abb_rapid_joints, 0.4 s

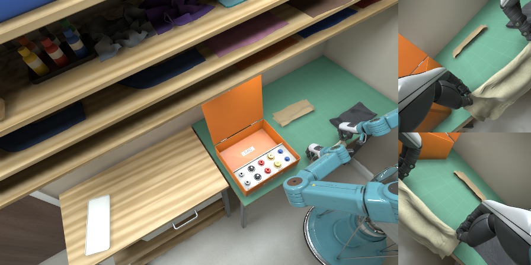R joints 54 35 -93 114 14 -77 88, 391 -100 47, -6 0 -100, 100 4 -6, 0, tips 13 36 124, 21 42 122, 4 47 125. L joints 51 33 -92 113 12 -81 90, 381 96 40, -7 0 -100, -100 -1 7, 0, tips 15 -39 125, 22 -54 126, 3 -52 127. Torso joints 367. Base. Camera 115 719 1178, 54 -14 -83, -47 -87 -16
T_ROB_R: MoveAbsJ [53.5,34.5,-92.8,113.6,14.0,-77.4,88.0], vmax, fine, tool0;
T_ROB_R: g_MoveTo 0.0;
T_ROB_R: Set_thumb [12.7,36.0,123.5];
T_ROB_R: Set_index [20.5,41.7,122.4];
T_ROB_R: Set_middle [4.3,46.7,124.6];
T_ROB_L: MoveAbsJ [51.1,32.8,-92.3,113.4,12.1,-81.0,90.2], vmax, fine, tool0;
T_ROB_L: g_MoveTo 0.0;
T_ROB_L: Set_thumb [15.2,-39.5,125.4];
T_ROB_L: Set_index [22.2,-54.3,126.2];
T_ROB_L: Set_middle [3.2,-52.1,127.2];
Set_torso [367.3];
Set_base [0.0,0.0,0.0];

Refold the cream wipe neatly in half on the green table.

T_ROB_R: MoveAbsJ [54.6,32.9,-91.3,107.6,14.3,-73.6,85.6], vmax, fine, tool0;
T_ROB_R: Set_thumb [16.4,46.9,120.3];
T_ROB_R: Set_index [20.2,39.5,121.1];
T_ROB_R: Set_middle [4.7,44.0,122.8];
T_ROB_L: MoveAbsJ [52.2,31.5,-90.9,108.0,12.0,-77.1,88.3], vmax, fine, tool0;
T_ROB_L: Set_thumb [17.0,-56.8,119.3];
T_ROB_L: Set_index [20.5,-42.5,121.4];
T_ROB_L: Set_middle [4.4,-42.9,122.7];
Set_base [-0.2,0.0,0.0];
